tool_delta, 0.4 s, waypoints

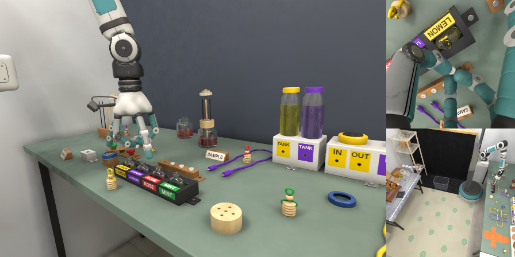R -164 168 581, 0 100 0, 66 0 75, 8, tips 0 -11 132, 94 -30 143, 7 10 133, -7 10 132, -93 -30 143. Base. Camera 249, -1 21 98, 100 5 0

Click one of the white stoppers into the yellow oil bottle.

R508479512500500500492t500503498i500500500m498498498r502498498l500500500 B500500500
